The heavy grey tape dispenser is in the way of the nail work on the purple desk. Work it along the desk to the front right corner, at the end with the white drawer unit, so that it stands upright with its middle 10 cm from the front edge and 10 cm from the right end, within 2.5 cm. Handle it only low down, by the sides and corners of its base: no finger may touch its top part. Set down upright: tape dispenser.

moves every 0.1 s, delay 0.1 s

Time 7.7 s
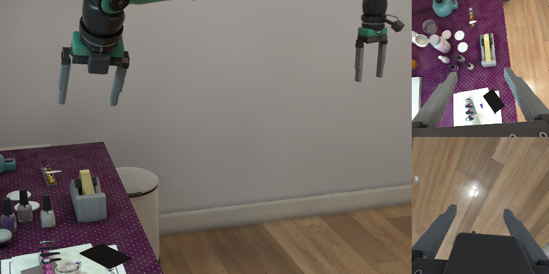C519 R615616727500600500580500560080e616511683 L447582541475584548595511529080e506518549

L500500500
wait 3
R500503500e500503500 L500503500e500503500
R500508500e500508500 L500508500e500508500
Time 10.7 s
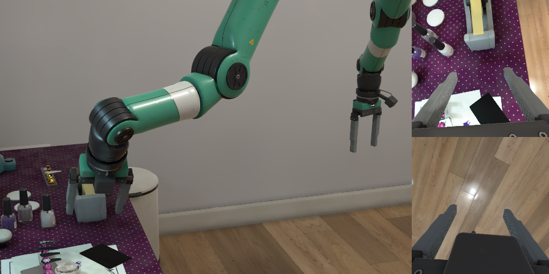C519 R615669726500600501580500560080e616562686 L447635541476584548595510529080e506571548

R500510500e500519492 L501510500e500513500
Re500507498
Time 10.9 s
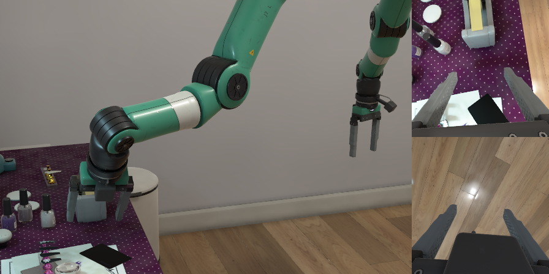C519 R615673727500600500580500560080e616568684 L447639541476584548595511529080e506575549

hold
L500501500
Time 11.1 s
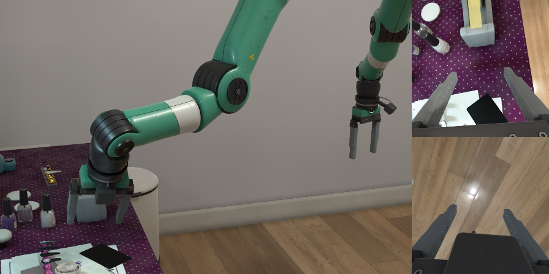C519 R615674727500600500580500560080e616570683 L447640541476584548595510529080e506577549

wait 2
L500501500500500500460
L500505500500500500460
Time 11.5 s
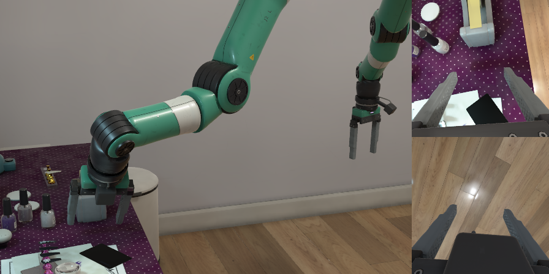C519 R615674727500600500580500560080e616570683 L447640541476584548595511529080e506577549

L500510501501500499460
L499514505501500498460
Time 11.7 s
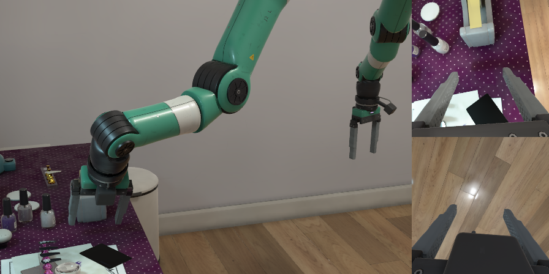C519 R615674727500600500580500560080e616570683 L447641541476584548595511529076e506576549

L498514511
L495510519500500498500
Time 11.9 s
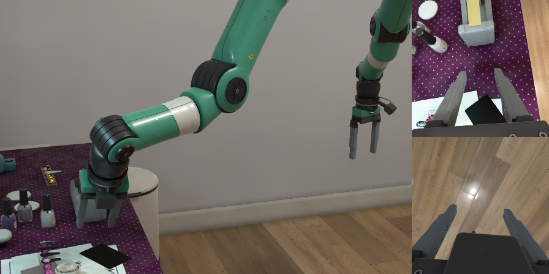C519 R615674727500600500580500560080e616570683 L447643541477584549595509529040e506576548

L493506526500500498500
L493502526
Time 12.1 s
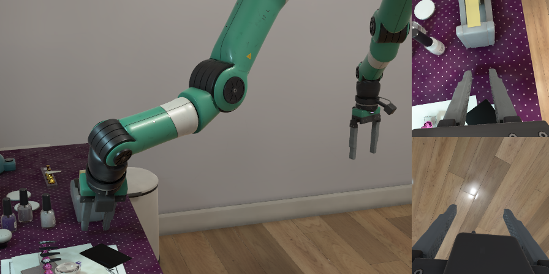C519 R615674727500600500580500560080e616570683 L447645543478584549595508529029e505576549

L494501521
L497500513
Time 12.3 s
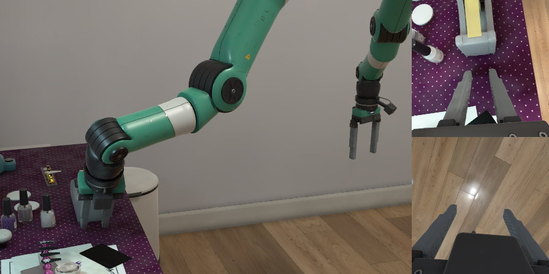C519 R615674727500600500580500560080e616570683 L445646548479585549595507529029e505577551

hold
hold
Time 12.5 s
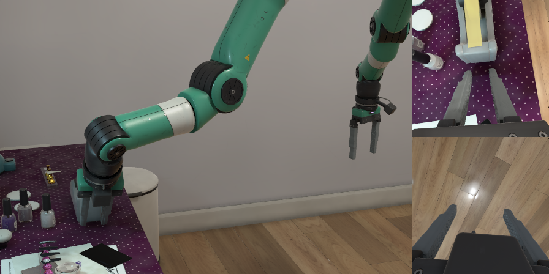C519 R615674727500600500580500560080e616570683 L445646550479585549595507529029e505577553

hold
hold
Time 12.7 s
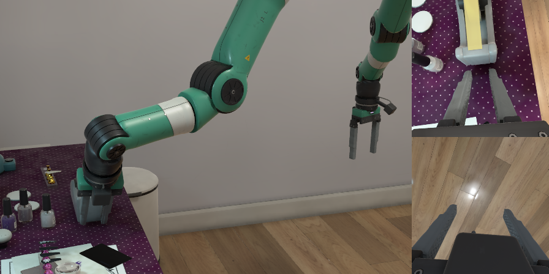C519 R615674727500600500580500560080e616570683 L445646551479585549595507529029e505578553

hold
hold
hold
L500501499
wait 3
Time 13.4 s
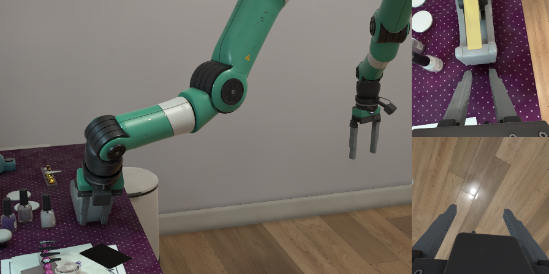C519 R615674727500600500580500560080e616570683 L445646551479585549595507529029e505578553

hold
L498499505501501500500
L497499511
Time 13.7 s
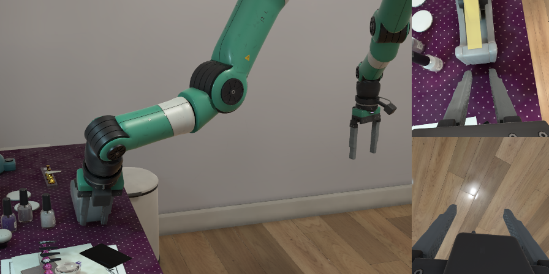C519 R615674727500600500580500560080e616570683 L445646551479585549595507529029e505578553

L496499516
L496499519
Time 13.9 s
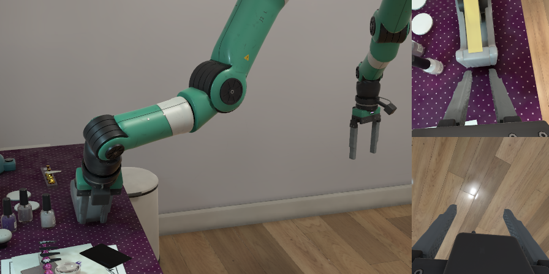C519 R615674727500600500580500560080e616570683 L444645553479584550596507528029e505577553

L494500524
L491500532
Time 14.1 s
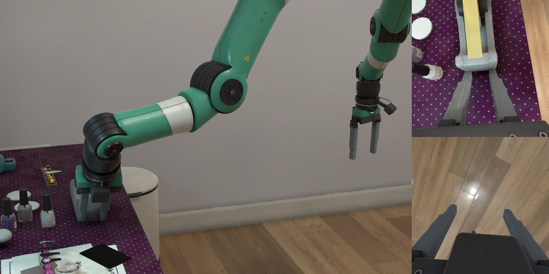C519 R615674726500600500580500560080e616570683 L443645555479585549596507528029e505578555

L489500539500499500500
L489500543
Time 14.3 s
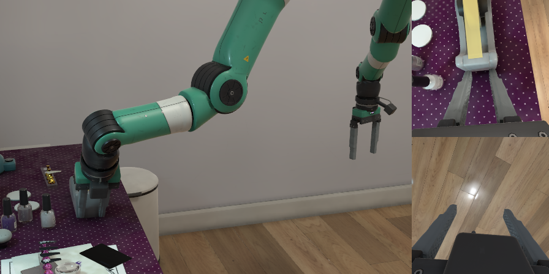C519 R615674726500600500580500560080e616570683 L442645560479585549596507529029e505579557

L488499545
L488500546501499500500
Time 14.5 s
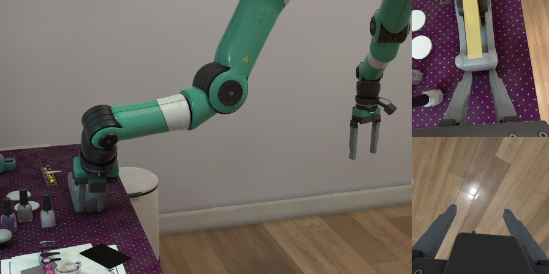C519 R615674727500600500580500560080e616570683 L440645566479585549595507529029e506580560

L487499545
L487500545501498501500
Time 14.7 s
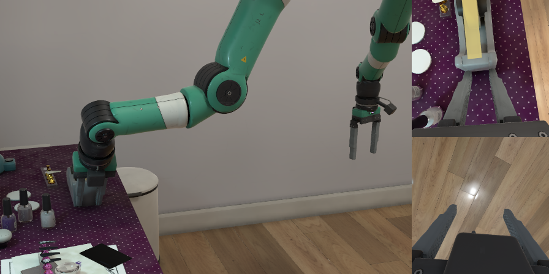C519 R615674727500600500580500560080e616570683 L438645575479585548595507530029e506580563

L487499545
L488500545
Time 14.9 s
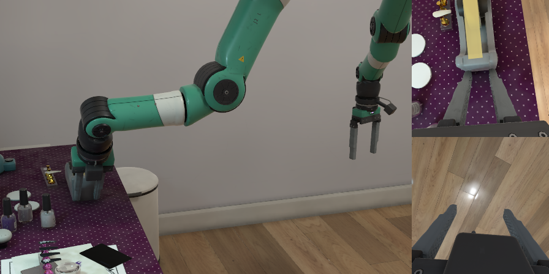C519 R615674726500600500580500560080e616570683 L436645582478585548595507531029e506581566

L487500545501499500500
L486500544
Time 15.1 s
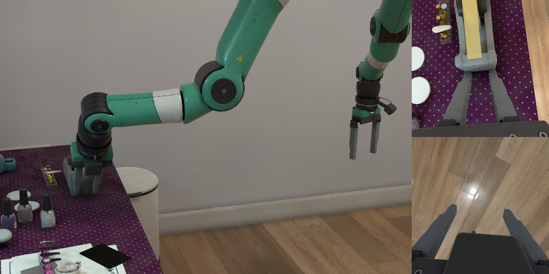C519 R615674727500600500580500560080e616570683 L434645589478585548595507531029e505581568

L486499545501498500500
L486499545
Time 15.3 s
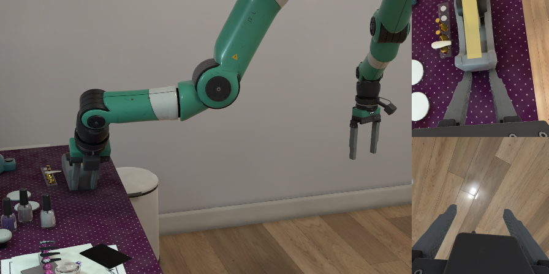C519 R615674727500600500580500560080e616570683 L431646596478585548595507532029e504580571

L486499545
L486499544500499500500
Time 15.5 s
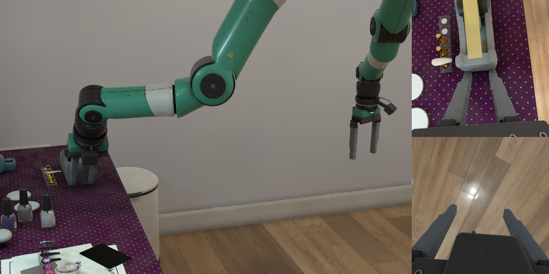C519 R615674727500600500580500560080e616570683 L429645603477585548594506533029e502580573

L486499544
L486499544500499500500
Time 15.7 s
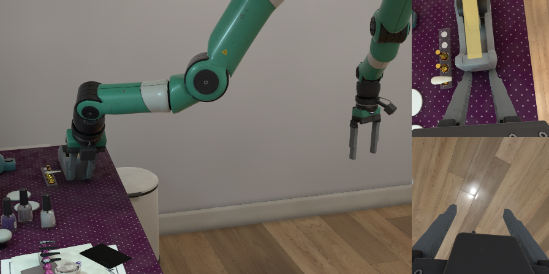C519 R615674727500600500580500560080e616570683 L427645609477585548594507533029e500578576

L486499544
L486499543501498500500
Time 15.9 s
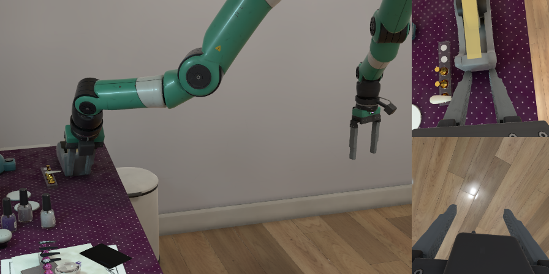C519 R615674727500600500580500560080e616570683 L425645616477585548594507534029e497577579

L487499537
L490499530
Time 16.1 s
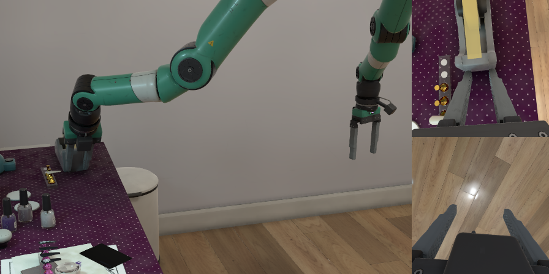C519 R615674727500600500580500560080e616570683 L422645624477585548594506535029e493574583

L493499519
L497499510500500501500
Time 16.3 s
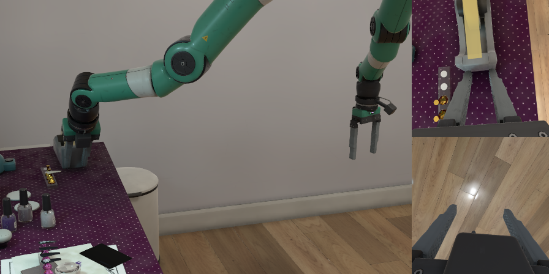C519 R615674727500600500580500560080e616570683 L421645628476585548593506535029e490571585

L499500504
hold
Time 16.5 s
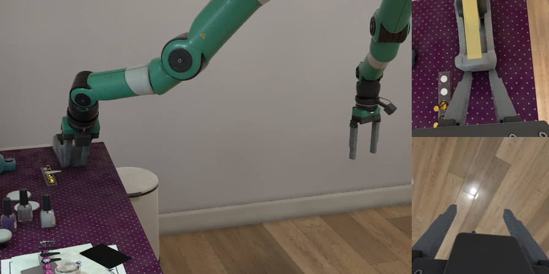C519 R615674727500600500580500560080e616570683 L420645630476585548593506535029e489570587

hold
L502495494
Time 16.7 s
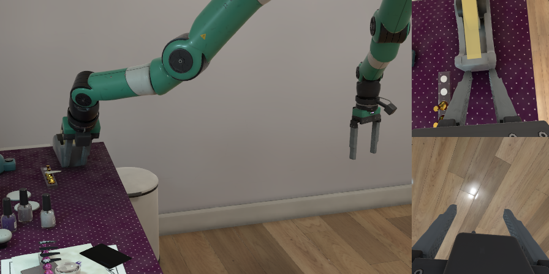C519 R615674726500600500580500560080e616570683 L420645630476585548593507535029e489570587

L505489486500500501540
L509478475500500501540
